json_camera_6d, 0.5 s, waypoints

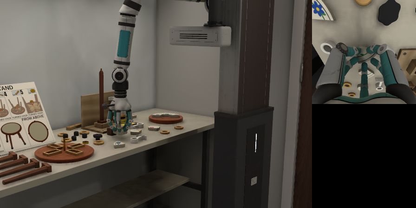R -167 114 1985, -1 98 17, 9 -17 98, 37, tips 0 -26 145, 24 -10 147, 14 24 146, -14 22 145, -22 -9 146. Camera 1260, 1 -98 -17
{"arm": {"position": [-0.167, 0.114, 1.985], "rotation": [-0.996, -0.024, 0.089, 0.092, -0.173, 0.981], "gripper": 0.037, "thumb": [0.000, -0.026, 0.145], "index": [0.024, -0.010, 0.147], "middle": [0.014, 0.024, 0.146], "ring": [-0.014, 0.022, 0.145], "little": [-0.022, -0.009, 0.146]}}

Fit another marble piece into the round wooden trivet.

{"arm": {"position": [-0.123, 0.070, 2.035], "rotation": [-0.967, 0.036, -0.252, -0.255, -0.172, 0.952], "gripper": 0.022, "thumb": [0.000, -0.021, 0.143], "index": [0.010, -0.003, 0.140], "middle": [0.009, 0.012, 0.140], "ring": [-0.008, 0.011, 0.140], "little": [-0.009, -0.003, 0.139]}}
